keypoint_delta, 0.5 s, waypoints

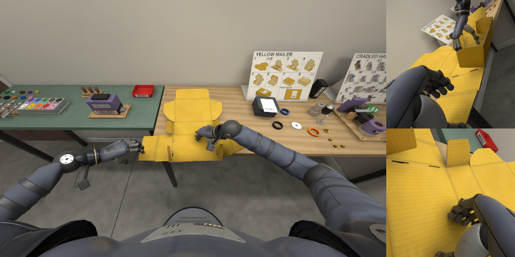R 57 577 355, 0 100 0, -74 0 68, 59, tips 14 11 124, 21 84 125, 4 84 125, -13 86 121, -28 88 109. L -259 539 261, 37 90 23, -75 44 -49, 58, tips 15 -10 124, 21 -83 125, 4 -84 125, -12 -84 122, -28 -86 109. Base. Head 0 52. Camera 1454, 0 79 62, 100 0 0

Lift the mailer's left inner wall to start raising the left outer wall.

R503512499503500496497500503t500499500i500500501m500500500r500499500l500500500 L435580461558479531537453506t500496500i500503500m500504501r500503500l500503500 B500500500
